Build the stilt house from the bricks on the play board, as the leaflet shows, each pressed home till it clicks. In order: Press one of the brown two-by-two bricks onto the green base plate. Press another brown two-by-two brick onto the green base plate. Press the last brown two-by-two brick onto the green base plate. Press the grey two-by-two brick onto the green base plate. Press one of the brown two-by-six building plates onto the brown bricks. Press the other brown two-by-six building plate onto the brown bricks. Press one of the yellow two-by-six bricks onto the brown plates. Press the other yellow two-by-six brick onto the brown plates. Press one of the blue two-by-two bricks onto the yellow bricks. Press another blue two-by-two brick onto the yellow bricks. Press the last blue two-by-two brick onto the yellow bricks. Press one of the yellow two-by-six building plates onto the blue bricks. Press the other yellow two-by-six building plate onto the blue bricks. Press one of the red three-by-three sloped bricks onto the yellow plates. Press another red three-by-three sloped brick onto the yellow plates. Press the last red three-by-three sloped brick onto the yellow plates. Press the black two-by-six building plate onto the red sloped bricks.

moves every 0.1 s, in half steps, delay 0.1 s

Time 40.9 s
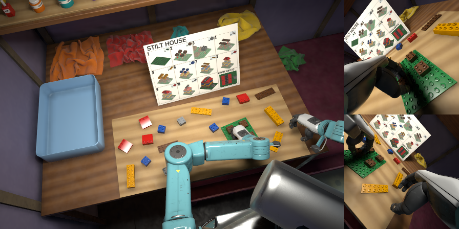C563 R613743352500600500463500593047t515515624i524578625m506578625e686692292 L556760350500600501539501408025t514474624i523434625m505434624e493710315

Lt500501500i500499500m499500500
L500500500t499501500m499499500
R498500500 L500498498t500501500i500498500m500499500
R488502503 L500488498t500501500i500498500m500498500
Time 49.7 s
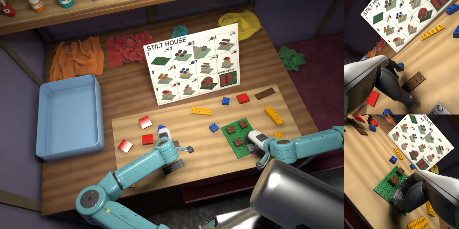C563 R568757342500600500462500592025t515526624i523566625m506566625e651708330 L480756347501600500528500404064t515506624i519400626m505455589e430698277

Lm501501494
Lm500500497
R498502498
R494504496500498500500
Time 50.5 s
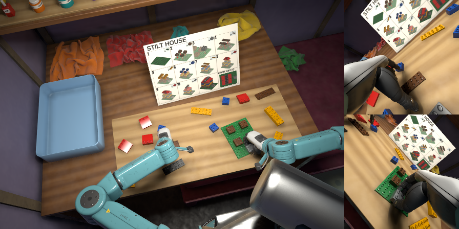C563 R567758341500600500461500592025t515526624i523566625m506566625e650708330 L480756347501600500528500404072t515512623i515395624m506457575e430698277

R498506502
R498504498
R500504496
R502504496
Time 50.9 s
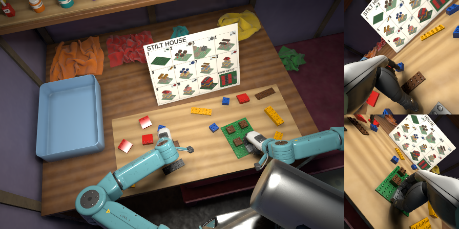C563 R567758342500600500461500592025t514526624i523566625m505566625e650709330 L480756347501600500528500404072t515512623i515395624m506457575e430698277

hold
R504502500
hold
R500504500
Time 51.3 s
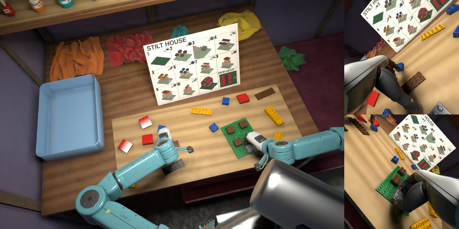C563 R567758341499600500461500592025t514526624i523566625m505566625e650709330 L480756347501600500528500404072t515512623i515395624m506457575e430698277

R498508500
R500516500
R500522500
R500526500500500500500e502506496
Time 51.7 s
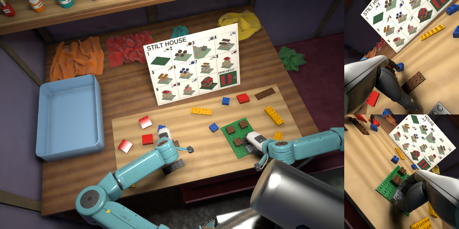C563 R567759341499600500461500592025t514526624i523566625m505566625e650709329 L480756347501600500528500404072t515512623i515395624m506457575e430698277

R500528500t505539483e500506498
hold
hold
hold
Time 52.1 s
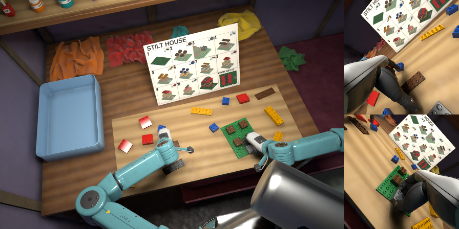C563 R567760341499600501461498592025t514525624i522565625m505565624e650709329 L480756347501600500528500404072t515512623i515395624m506457575e430698277

hold
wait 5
R502514498 L500504502t500496501i500501500
R502504498t504529490i499486495m500488495 L500506502t500487502i500506502
R500502498t501510498i500495499m500495499 L500506502t500484501i500511502
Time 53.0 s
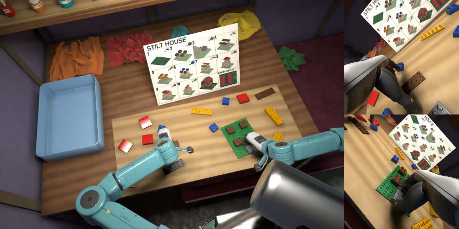C563 R567760342499600501461499592025t514525624i522565625m505565624e650709330 L480756347501600500528500404069t515510623i515396624m506457575e430698277

R500502498t500499500i499500500m500500499 L500504500500498502500t500485496i500515499
R500500498t499499500i500501500m500501500 L500504500t500488490i500512497
R500498498t500499500i500502500m500501500 L500506500t501488483i500509491
R500486500t500499500i500502500m500502500 L500506498t501491486i500510484
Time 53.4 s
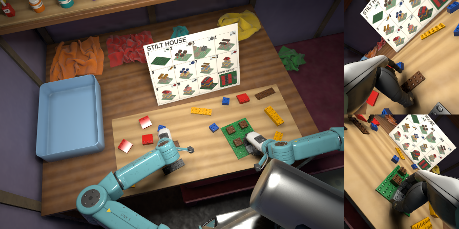C563 R567759341499600500461500592030t514522624i522566625m505567624e650709330 L480757347500600500529500404042t515491618i515412623m506457575e430699278

R502474504t500495499i500506500m500506500 L500506498500498500500t501489491i501511486
R512466527t501491499i500510500m500512500 L500508500t501489496i501510490
R523466557t501493500i501509500m501509501 L500512500t501490499i501510497
R537478588t501497500 L500522500t500497499i501506499
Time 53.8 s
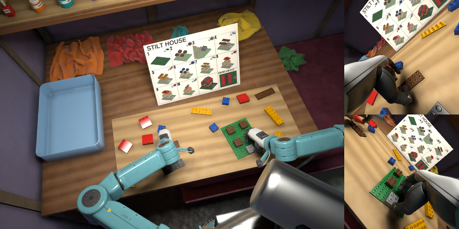C563 R569754345500600500461500592043t514516624i523574625m506575625e651706330 L480758347500600500530500405022t517478607i516425608m506457575e430699278

R546492609e541466482 L500532500t500501500i501505500
R551500619 L500530500t500502500i501504500
R551504621t500501501 L500522500t500501500i500503500
R551506621 L500512500t500497500
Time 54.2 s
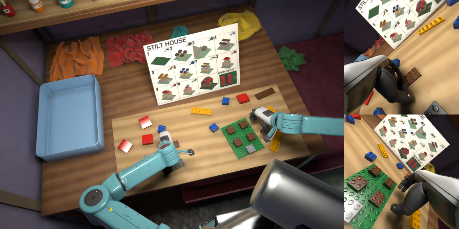C563 R578752368500600500461500592048t515515624i523577625m506578625e659700327 L480764347500600500530500405018t517477606i517432608m506457574e431702278

R551506621 L500508500t500499500i500501500
R551504621 L500506500t500497499i500504499m500500498
R551504617e475492519 Lt501497500i501505500m500499500
R546506608e469492524 L500502500t501496500
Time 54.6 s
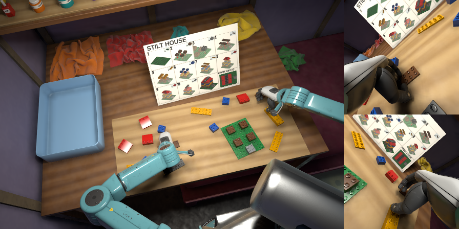C563 R589753394499600499461500592047t515516625i523577625m506578625e658698328 L480766347500600500530500405014t517475606i517434607m506457573e431703278

R539508592 Lt501496501i501504501m500500501
R524510563 Li500505500
R512510531 Lt500497500i500505500
R505510510 Lt500500499i500501499
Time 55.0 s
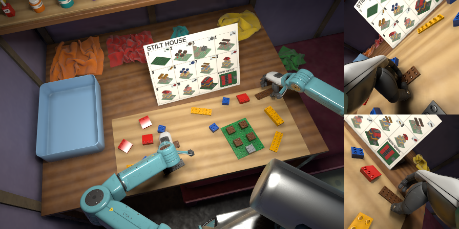C563 R596755411499600500461500592047t515516625i523577625m506578625e652698332 L480766347500600500530500405009t518471607i518439608m506457574e431703278

R500508502 Lt500498498i501502498m500500498
R498506500500498498500 Lt500499498i500501498m500500497
Lt500497499i500503499m500500497
R500500500500500500500 Lm500500497
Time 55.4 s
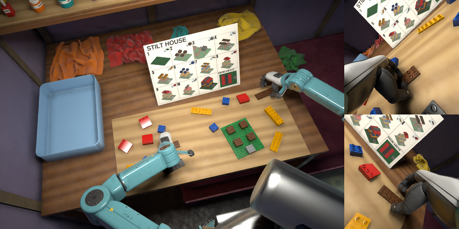C563 R597756412500600500460500592047t515516625i523577625m506578625e651698332 L480766347500600500530500405008t517471606i518439608m506457572e431703278

R500500500 Lm500500497
Lm500500497
hold
hold
L500496500
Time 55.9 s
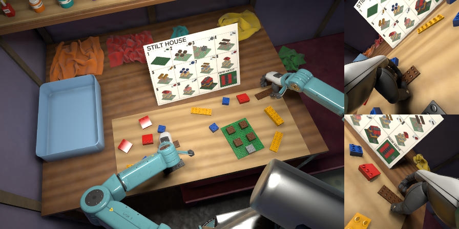C563 R597756412500600500460500592047t515516625i523577625m506578625e651698332 L480766347500600500530500405008t518470607i518438608m506457568e431703278

L500488500
L504482502
L512480503500506500500
L543480510500522500500
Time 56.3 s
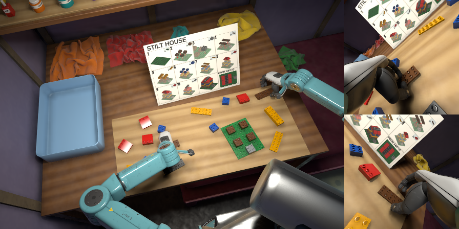C563 R597756412500600500460500592047t515516625i523577625m506578625e651698332 L480764347500600500530500405007t518470607i518438608m506457568e431702278

L577482514500538500500e520492537
L603484520500550500500e531494552
L615486521500558500500e539496558
L622486523500560500500e546496561
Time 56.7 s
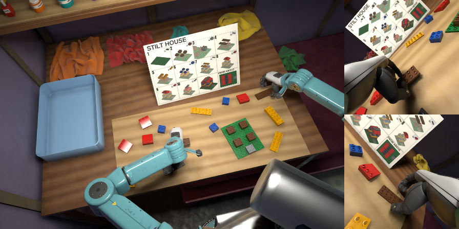C563 R597756412500600500460500592047t515516625i523577625m506578625e651698332 L494760350499600500506500400007t518470607i518438608m506457568e435701285

L622486523500560498500i501505498m500499499e552492563
L615486521500558498500t500498498m500499498
L609486522500556500500t500497498i501506497m500500497
L599488520500550500500t500496498m500500497
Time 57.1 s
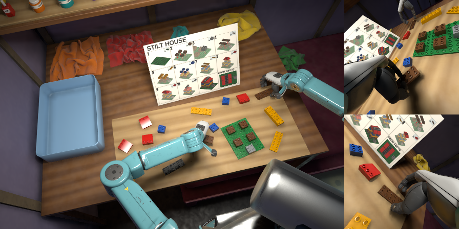C563 R597756412500600500460500592047t515516625i523577625m506578625e651699332 L520757355499600500462500407008t518470607i518438608m506456567e446700298

L591492517500546498500i501507497
L583494515500542498500t500495497m500499498
L579494515502540498500e558490535
L573496514502536498500
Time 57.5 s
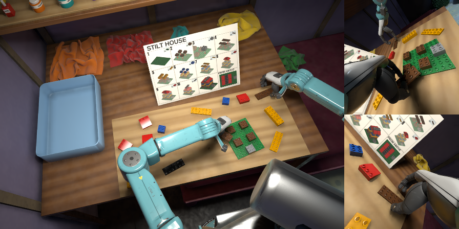C563 R597756412500600500460500592047t515516625i523577625m506578625e651698332 L540755359499600499433499426008t518470607i518439609m506456564e459698308

L567498512500534500500
L563498512500532500500
L561498513502530500500t500496497
L559500511502528500500i502508496
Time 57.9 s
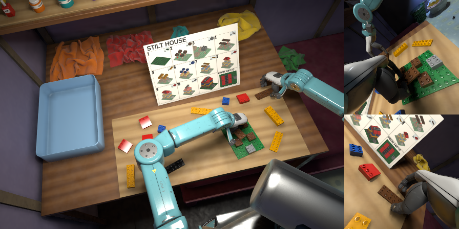C563 R597756412500600500460500592047t515516625i523577625m506578625e651698332 L555754361499600500416499446008t518469607i518438609m506455563e472697314

L555500511500526500500
L539502508500520500500
L522506505500512498500
L510508501t499497498i501507496
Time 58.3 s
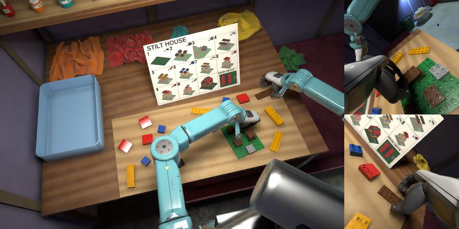C563 R597756412500600500460500592047t515516625i523577625m506578625e651698332 L566754364499600500407499462008t518469607i518438609m506455563e484699317

L504506500t499499499i500505497
L500504500502500500500m500500501
Lm500501502
L498502500m500501503
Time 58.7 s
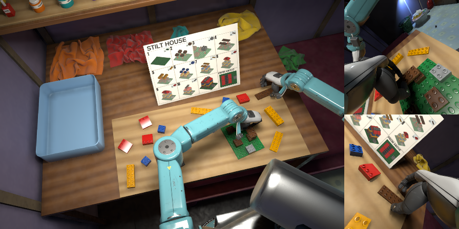C563 R597756412500600500460500592047t515516625i523577625m506578625e651698332 L567756364500600500407500464008t518470607i518439608m506455563e485700317

Li501504498
hold
hold
Rt500499500i500502501
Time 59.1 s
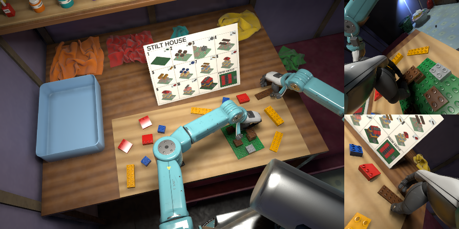C563 R597756412500600500460500592047t515516625i523577625m506578625e651698332 L567756364500600501407500464008t518470607i518439608m506456566e485701317

Rt500493501i499509502m499489495
Rt500484501i496518501m498474480
Rt500477499i493521499m499468460
Rt500479498i494519497m501479460
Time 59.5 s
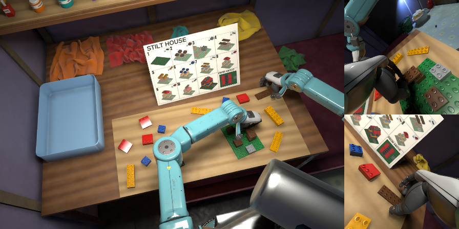C563 R597756412500600500460500592055t515505626i521590627m504559614e651698332 L567756364500600501407500464008t518470607i518439608m506456566e485701317

Rt500486497i495511497m501490472
Rm501498486
hold
Rm500500496
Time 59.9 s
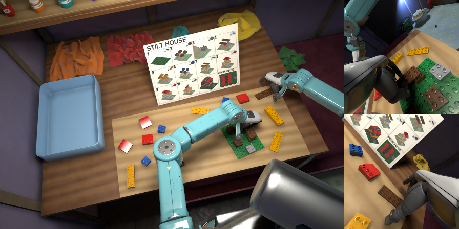C563 R597756412500600500460500592071t515488623i515605624m506543577e651698332 L567756364500600501407500464008t518470607i518439608m506456566e485701317

R500502500t500510501i500495501 L500504498
R500504500t500516501i500489501m500500499 L500512496
R498504502t500516499i500488501 L502514496502498498500
R498504502t500513493i500491500 L504510498
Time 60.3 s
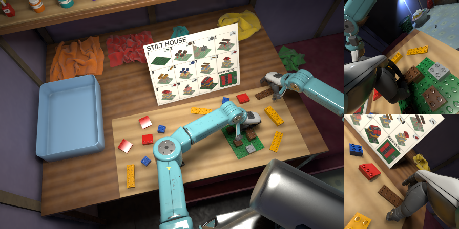C563 R597756412500600500460500592056t515499624i515596626m506543574e651699332 L567757363500600501407501464008t518470607i518439608m506456566e485701317

R498504500t501513484i500490491 L502506500
R500506500t501510485i500489486 L498502502e500494502
Rt501509489i501489483 L496502500
R498506502t501510495i501491489 L496502498
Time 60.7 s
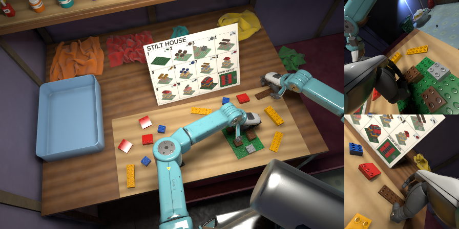C563 R597757412500600500460500592033t516515609i515581615m506543574e650699333 L567758363501600502407502464008t518470607i518439608m506456566e485702317

R498506500t501510498i501490495 L498502496
R500508500t500505499i501490499 L502500496
R500516500i501495500 L504502498
R500528502t500499500i501496500 L502502502m500500501
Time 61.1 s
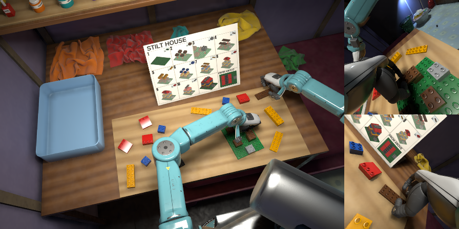C563 R596759412500600500460500592018t517524606i517570608m506543574e650700333 L567758363501600501407502464008t518470607i518439608m506456566e484701317

R500532502 L500508502
R500526500t500502500i500498500 L500518502i501505497
R500516500t500500499 L500526500t499498498m500500499
R500510502t500502499i500497499m500500499 L500532500t499497499i501506498m500499498
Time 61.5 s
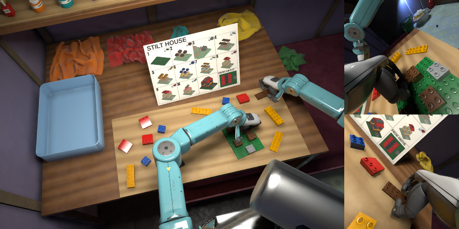C563 R596764412500600500460500592017t517524606i517567608m506543574e648702333 L567759363502600502407502464008t518470606i518438607m506456567e484702316

R500508502t500501500i500498500m500501500 L500536500t499496498i501507498m500500497
R500506502t501504501i501495500m500501500 L498536500t500495498m500499497
Rt501504500i501495500m500500501 L498538500
R500504504t501504500i501495500
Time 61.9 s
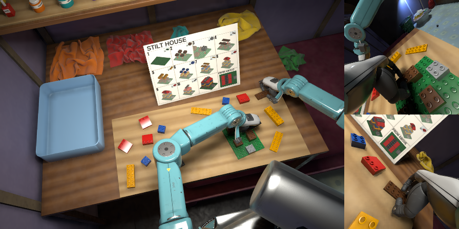C563 R596765412500600500460500592013t517526606i518564608m506544574e648703333 L567760363502600502407503464008t518470605i518438607m506455564e485703316

Rt500504500i500495500
Rt500500499i500499499
Rt500503499i500496498m500500498
R502504504t500504498i501495497m500500497
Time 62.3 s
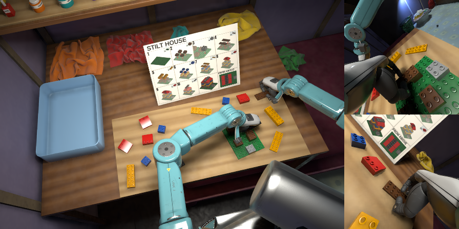C563 R596766412500600500460500592009t517529606i518561608m506544575e648703333 L567760363502600502407503464009t518470605i518438607m506455563e485703316

Rt500503499i500497499
R502504504500502500500t500502499m500500497
Rt500501499m500500497
Rm500500497
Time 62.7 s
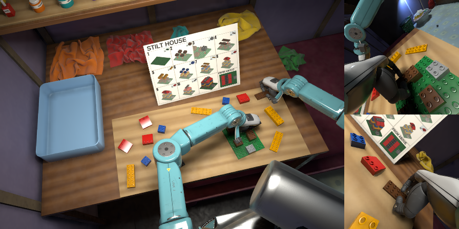C563 R596766412500600500461500592008t518530607i518561608m506544571e648703333 L568760363502600502407503464009t518470605i518438607m506455563e485703316

Rm500500497
hold
R500502504 L498534500
R500498504 L498520500
R500492502 L498506500t500497499i501506499
R500484500500498500500 L498502500t500499500i500502500
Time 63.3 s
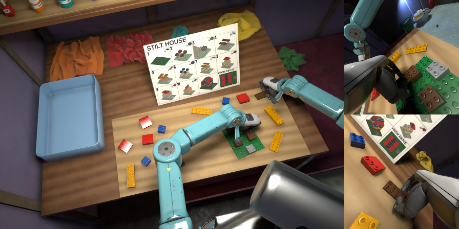C563 R596765412500600500461500592008t518530607i518561608m506544568e648703333 L567760363502600502407502464008t518470605i518438607m506455563e485703316

R496476494500494500500 L498500500t500501499i500499499
R481466477500480500500 Lt500502500i500498499
R466462458500464500500 L500498500t500503500i500497499
R452466439500450500500e518482493 L500488500t500502500
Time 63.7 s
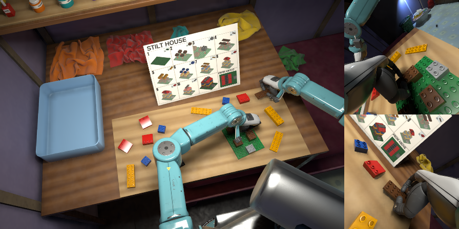C563 R595760410500600500455500589008t518530607i518561608m506544568e650701332 L567760363501600501407501464009t518470606i518437607m506455563e484703316

R444476427500440500500i501496498m500500499e514486495 L494480496i500498501m500501504
R437484421498434500500t500502499i501495498m500501498 L469476488500502500500i499498501m500500506
R435490420498432500500t500503498m500500497 L441478479500504500500t499501501m500500506e437482490
R433492420498432500500i501494497m500500497 L412484469500506500500m500500506
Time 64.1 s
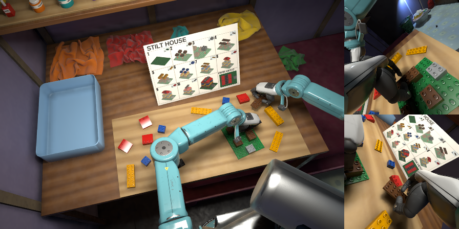C563 R583755395500600501423500563008t518530607i518561608m506544567e653699331 L565756362501600502407502464012t518472606i518434607m506456566e481701316

R435496418498432500500t500504497m500501498 L396492460498508500500m500501505
R435500418498432500500m500501498 L387496458498508502500m500501504
R435502420498432500500 L385496459498508502500m500500502
R435500420498432502500 L387496456498508500500m500500501e408492439
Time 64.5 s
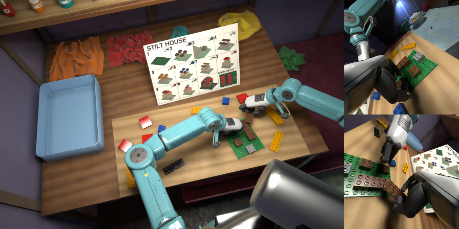C563 R570753378500600501402500519008t518530607i518562608m506545564e650700332 L544753354501600502405501469014t517473607i517433607m506456573e461699309

R437500419498434502500 L385496457498508500500m500500501e414490433
R444504429498442500500 L385496457498508500500e422492428
R455508443498452498500t499501499i501495498 L385498457496508500500
R472508464498470500500 L387496458498508500500
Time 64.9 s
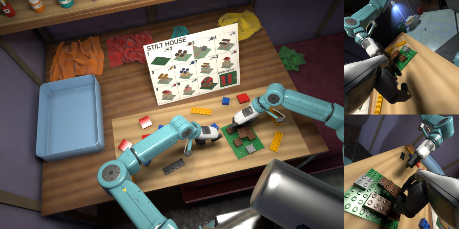C563 R557753362499600500404500472008t518531606i518562608m506545563e640703336 L520752345501600502403501474014t517473607i517433607m506457574e442697294

R485508481500486500500t499500499i501496498m500500501 L387496458498508502500
R496508492500494500500m500499502 L385496457498508502500
R498508498m500499503 L385496457498508502500e459484420
L385496459498508500500e466482424
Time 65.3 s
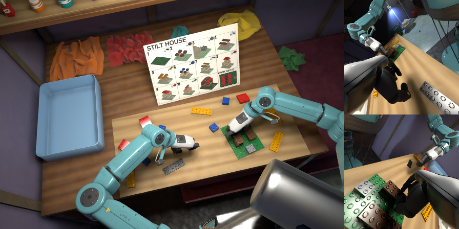C563 R553755356500600500410500457009t518530606i518561608m506545564e636704337 L496751336501600501402501479014t517473607i517433607m506457574e429696277

R500502502 L385496459498508500500e474486429
L385496459498508502500e480488435
L385496459498508502500e484484439
L387496458498508500500
